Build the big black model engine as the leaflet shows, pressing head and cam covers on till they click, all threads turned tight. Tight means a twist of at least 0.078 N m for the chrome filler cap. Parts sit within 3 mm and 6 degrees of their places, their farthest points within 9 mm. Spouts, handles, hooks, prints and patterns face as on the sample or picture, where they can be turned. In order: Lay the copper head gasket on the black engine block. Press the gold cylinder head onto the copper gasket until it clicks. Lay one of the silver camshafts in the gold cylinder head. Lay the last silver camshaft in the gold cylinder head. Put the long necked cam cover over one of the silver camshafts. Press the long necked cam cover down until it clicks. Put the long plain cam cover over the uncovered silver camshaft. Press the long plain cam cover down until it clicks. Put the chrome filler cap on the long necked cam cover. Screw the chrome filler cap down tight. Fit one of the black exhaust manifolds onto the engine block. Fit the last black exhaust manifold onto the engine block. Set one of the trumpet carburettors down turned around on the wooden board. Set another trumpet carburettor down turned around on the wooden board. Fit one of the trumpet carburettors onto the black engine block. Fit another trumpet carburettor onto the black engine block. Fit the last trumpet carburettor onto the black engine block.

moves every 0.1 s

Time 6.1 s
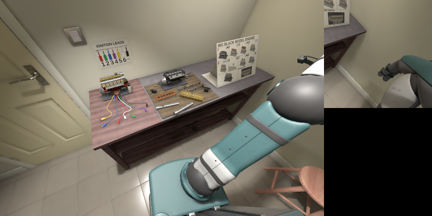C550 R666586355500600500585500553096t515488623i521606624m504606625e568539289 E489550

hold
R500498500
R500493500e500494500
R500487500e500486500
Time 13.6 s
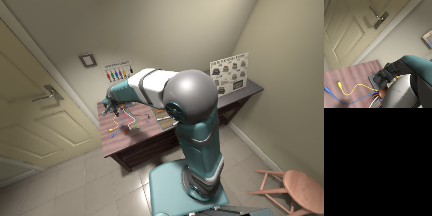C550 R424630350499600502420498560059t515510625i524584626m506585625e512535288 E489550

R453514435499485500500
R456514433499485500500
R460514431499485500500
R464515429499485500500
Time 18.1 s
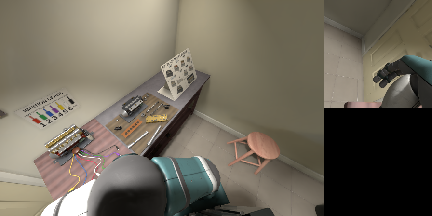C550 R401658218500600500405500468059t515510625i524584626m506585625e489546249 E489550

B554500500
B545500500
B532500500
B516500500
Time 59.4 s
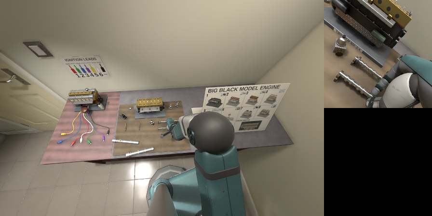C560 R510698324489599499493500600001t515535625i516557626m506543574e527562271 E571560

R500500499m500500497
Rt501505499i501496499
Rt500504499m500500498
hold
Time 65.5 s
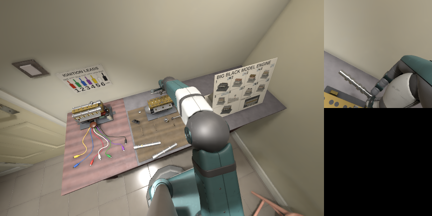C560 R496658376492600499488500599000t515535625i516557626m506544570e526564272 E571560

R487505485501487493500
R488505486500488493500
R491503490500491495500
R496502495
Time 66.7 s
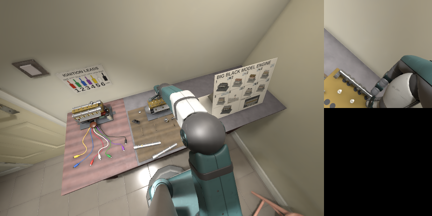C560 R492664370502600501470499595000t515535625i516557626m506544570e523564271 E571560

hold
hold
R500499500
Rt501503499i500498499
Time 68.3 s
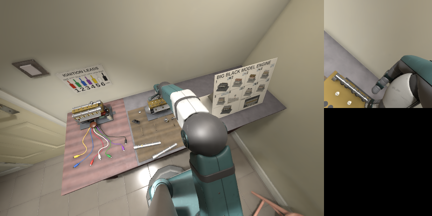C560 R492660370502600501470499595006t515531625i516561626m506544572e523562270 E571560

R500482499i499500500
R499484500m500500502
R500490500
R500496500
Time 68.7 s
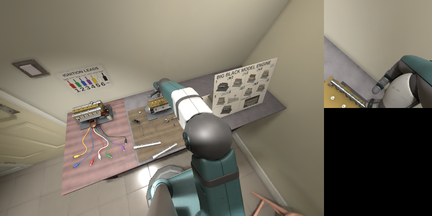C560 R491655370502600501470499595005t515532625i515562626m506544574e524560268 E571560

hold
hold
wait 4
R504500498496507504500t500496500i500504500
R508500496492515508500
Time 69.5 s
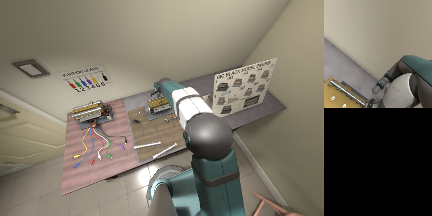C560 R492655369498600498477502597008t515531625i515563626m506544574e524559268 E571560

R512500494488522510500
R514500493485526511500
R514500493485529512500
R514501492485530511500
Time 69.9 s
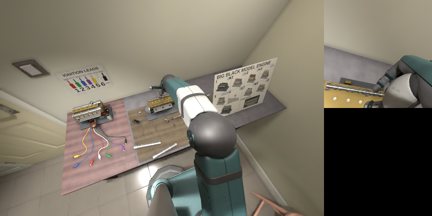C560 R497655365478596482512521597011t515528625i515565626m506544574e526560269 E571560

R515500492485530510500
R515500491485531509500
R514501490486531508500
R514501490486532507500
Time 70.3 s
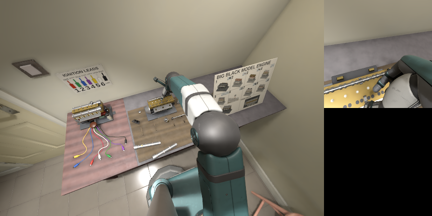C560 R502655361457587478548543576011t515528625i515565626m506544574e528560270 E571560

R514500490487532506500
R514500490487532504500
R513500489486532503500
R512501488486533502500
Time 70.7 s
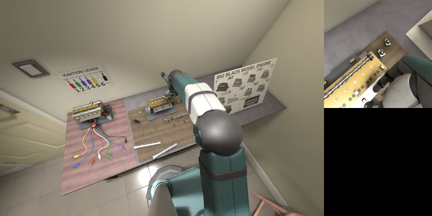C560 R506655357443581485573558537011t515528625i515565626m506544574e530561271 E571560

R512501488487533500500
R512500488488533499500
R511500488487533498500
R510502488487533496500
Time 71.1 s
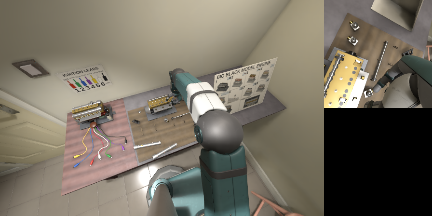C560 R511655353441581500580559489011t515528625i515565626m506544574e531561271 E571560

R509506488487533495500
R509509487488532493500
R508514487488532492500
R508520488488531490500
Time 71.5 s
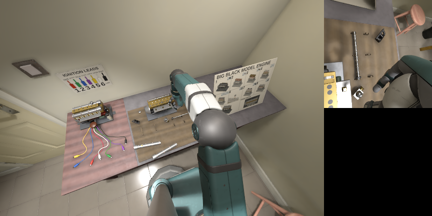C560 R515660348453587511570545444011t515528625i515565626m506544574e531565274 E571560

R507529489489530489500
R507537489489529488500
R506544489490528487500
R505547490491526487500
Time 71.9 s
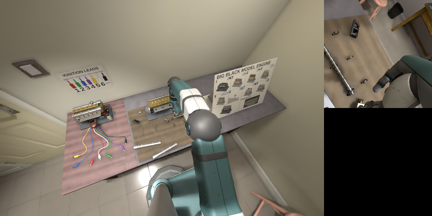C560 R519676344474596512546523414011t515528625i515565626m506544574e529578281 E571560

R504539493493520489500
R503527495495513492500
R502514497498507496500
hold
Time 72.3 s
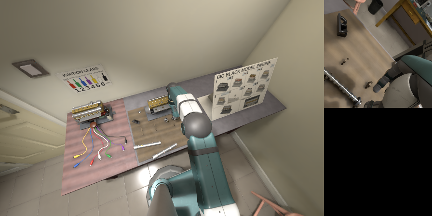C560 R521687342486599510532514406011t515528625i515565626m506544574e528590284 E571560

hold
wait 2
B501500500
B510500500
B525500500
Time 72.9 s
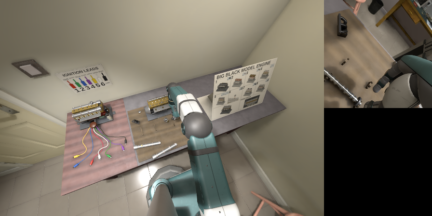C560 R521686342486599510532514406011t515528625i515565626m506544574e529589285 E571560

B541500500
B549500500
B549500500
B539500500
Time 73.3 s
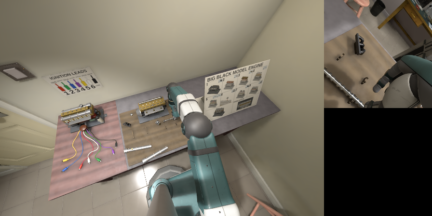C560 R520687342486598510532514406011t515528625i515565626m506544574e528589284 E570560

B523500500
hold
hold
hold
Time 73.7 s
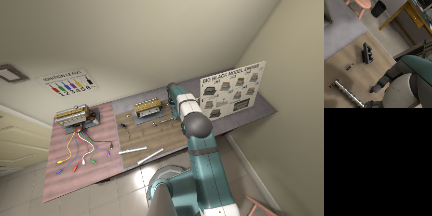C560 R521686342486598510532514406011t515528625i515565626m506544574e529589285 E570560

hold
hold
hold
hold
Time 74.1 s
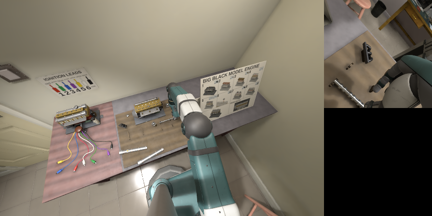C560 R521686342486598510532514406011t515528625i515565626m506544574e528589285 E571560

R498510500
R497520501500499500500
R495525501
R496522501
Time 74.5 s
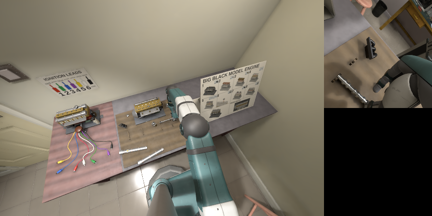C560 R520693342486599510533514407011t515528625i515565626m506544574e528595286 E571560

R497518501
R498513501
hold
hold
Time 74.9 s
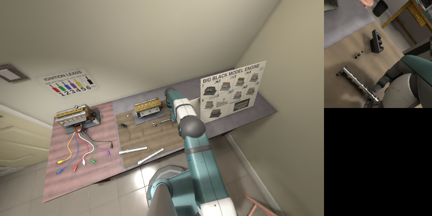C560 R519699343486599510533514407011t515528625i515565626m506544574e527600286 E571560

hold
Rt500507500i500493500
R500500500
Ri501492500
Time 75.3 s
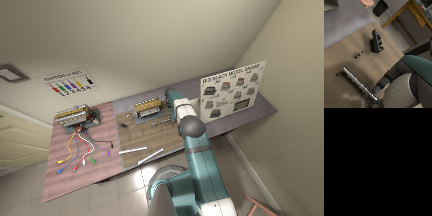C560 R519699343486599510533514407005t515533625i515561626m506544574e527600286 E571560

Rt500506499i501492499
Rt500505499i501492499
Rt500503499i501496499
Ri501496498m500500498
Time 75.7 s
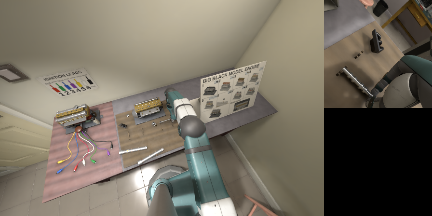C560 R519699343486599510533514407000t515535625i516557627m506544574e527600286 E571560

hold
Rm500500497
Ri500497499
hold
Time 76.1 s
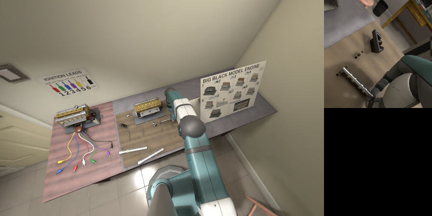C560 R519699343486599510533514407001t515535625i516556626m506544571e527600286 E571560

R500499500
R500495500
R500490500500499500500
R500482500501497502500
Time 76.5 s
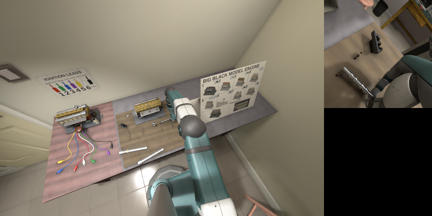C560 R519697343486598510534514407001t515535625i516557626m506544571e527598286 E571560

R500475501503492505500
R499472504506483510500
R498473506509475514500
R498473507511471515500
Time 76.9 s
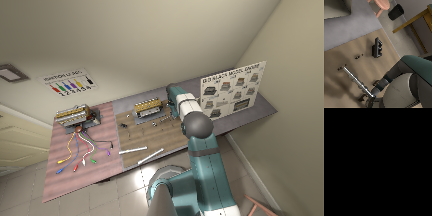C560 R517686345470595513551527418001t515535625i516557626m506544571e528585283 E571560

R498473507512469514500
R497474508512468512500
R496474508512468510500
R495474509512467509500
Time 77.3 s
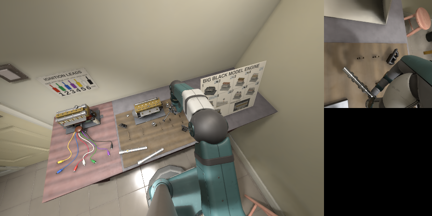C560 R515675348449585509573549453001t515535625i516557626m506544571e531571277 E571560

R495474509513467507500
R495475508513467505500
R495476508513467504500
R495480509513467502500
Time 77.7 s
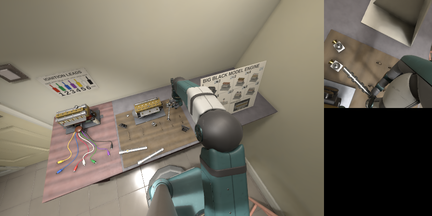C560 R513664351440580497580560502001t515535625i516557626m506544571e532562272 E571560

R495483509513467500500
R494486509514466499500
R493490507514466497500
R492493507514467496500
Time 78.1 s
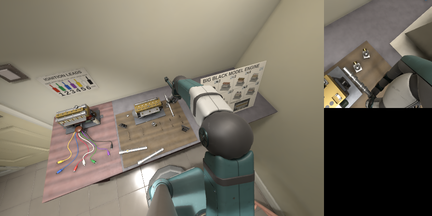C560 R511658354446583485568554550001t515535625i516557626m506544571e532557268 E571560

R492496507514468494500
R492497508514468493500
R492498507514468492500
R491499506515468490500
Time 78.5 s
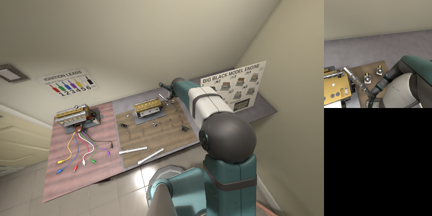C560 R508657357463591480540535585001t515535625i516557626m506544571e532555266 E571560

R491499505515469489500
R491499505515470488500
R491499505516470487500
R491499505516471486500
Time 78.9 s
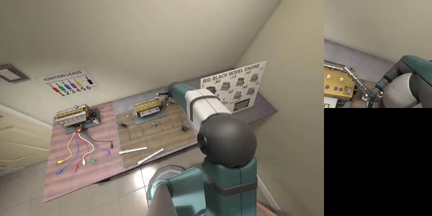C560 R505658360486598490502511599001t515535625i516557626m506544571e530554265 E571560

R492499504516473485500
R493500502513477487500
R494500502510483489500
R496500501506491494500
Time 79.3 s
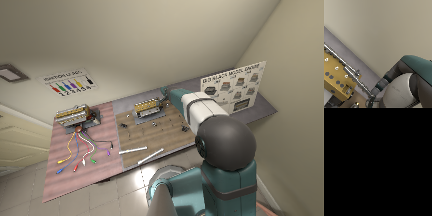C560 R503657362506600507469495595001t515535625i516557626m506544571e528553264 E571560

hold
hold
R500500499500500500500
hold
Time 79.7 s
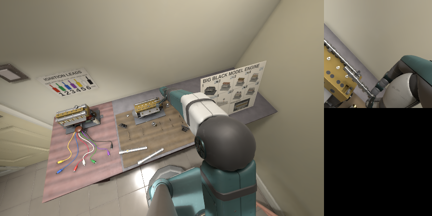C560 R503658362507599510466493594001t515535625i516557626m506544571e528553263 E571560

R500500500 B499500500
B493500500
B481500500
B466500500
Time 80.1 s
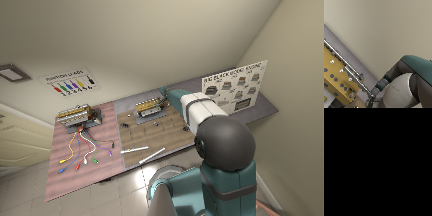C560 R502658362507599510466493594001t515535625i516557626m506544571e529553264 E570560

B453500500
B444500500
B439500499
B436500499
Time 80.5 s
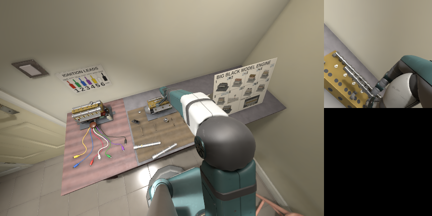C560 R503658362507599510466493594001t515535625i516557626m506544571e531553265 E570560

B438500499
B443500500
B451500500
B462500500
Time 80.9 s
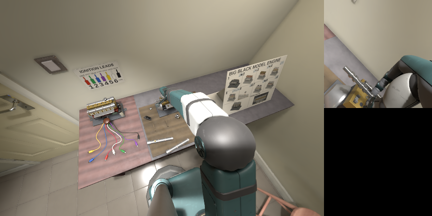C560 R503657363507599510466493594001t515535625i516557626m506544571e531553264 E571560

B475500500
hold
hold
hold
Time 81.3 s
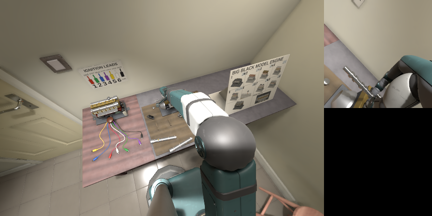C560 R503658362507599510466493594001t515535625i516557626m506544571e528553263 E571560

hold
hold
hold
hold
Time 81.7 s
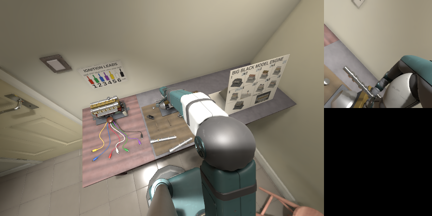C560 R503658362507599510466493594001t515535625i516557626m506544571e528553263 E571560

R511500504500500499500
R523500509501501497500
R536502514501501496500
R543504516502501495500
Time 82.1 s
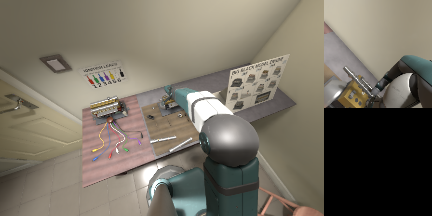C560 R514658367512599511467494594001t515535625i516557626m506544571e531554265 E571560

R538507513502501496500
R527508508501501497500
R515506503
hold
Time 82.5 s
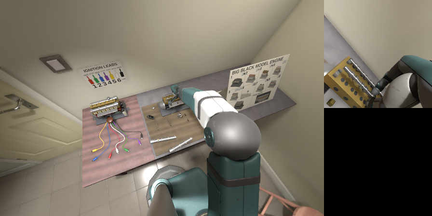C560 R523661370515598512468494595001t515535625i516557626m506544571e535556268 E571560

hold
hold
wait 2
R500504500501500500500
R500509500502500500500
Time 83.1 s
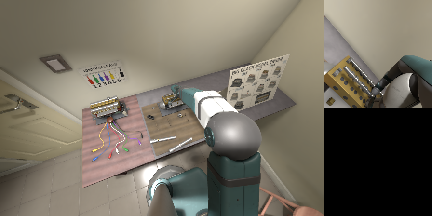C560 R523661370515598512468493594001t515535625i516557626m506544571e535557268 E571560

R500511500
R500509501
R500505500
hold
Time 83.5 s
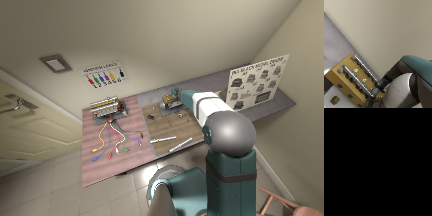C560 R523665370515598513468492594001t515535625i516557626m506544571e535558270 E571560

hold
hold
Rt500502500i500498500
Rt499500500i500499500
